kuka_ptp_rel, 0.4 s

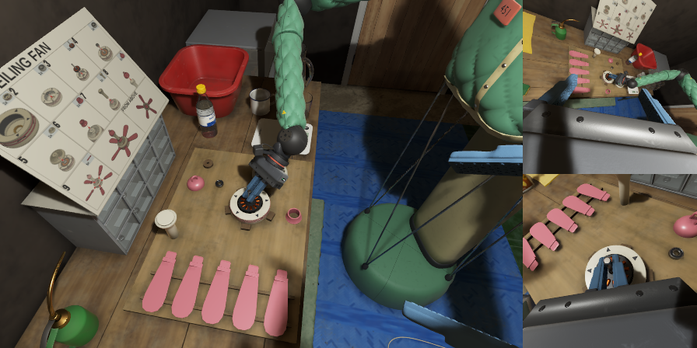R joints 72 27 -111 105 7 -47 -94, 748 91 82, 65 44 -62, 56 -83 0, 11. L joints 15 62 26 120 -78 88 11, 602 505 598, 52 -61 -60, -49 -79 38, 110. Torso joints 796. Camera 745 593 792, -5 -63 -77, -100 9 -1

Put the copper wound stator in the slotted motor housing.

R: PTP_REL {A1 -0.60, A2 -0.14, A3 -0.02, A4 -0.58, A5 -0.65, A6 0.27, A7 0.19}
R: GRIP(0.0)
